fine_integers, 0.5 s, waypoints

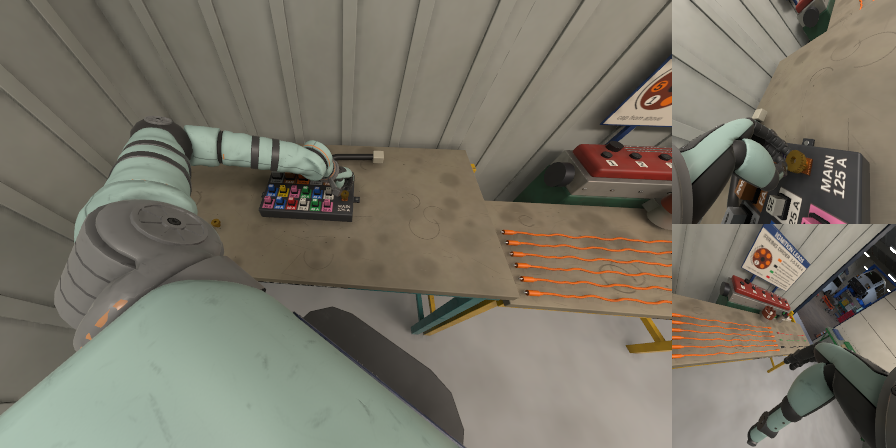R 356 -469 399, 0 0 -100, 91 -42 0, 81, tips 13 -10 103, 18 89 104, 3 90 105. L 468 308 69, 0 0 -100, -99 13 0, 0, tips 4 -40 98, 17 -54 104, 3 -45 102. Base. Camera 65 45 598, 45 33 -83, 57 -82 -2
35610,-46911,39893,26477,16872,0,8060,1262,-1035,10330,1783,8899,10428,339,8963,10528,46754,30811,6872,-20666,23653,26,0,391,-4034,9789,1685,-5390,10437,342,-4526,10205,0,0,0

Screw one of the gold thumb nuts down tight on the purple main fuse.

35583,-47049,39881,26493,16882,24,8060,1258,-1031,10331,1784,8896,10429,337,8960,10529,46513,30286,6889,-20614,23800,7,2120,1496,-2146,10317,1591,-6091,10511,252,-5151,10333,-8,2,3
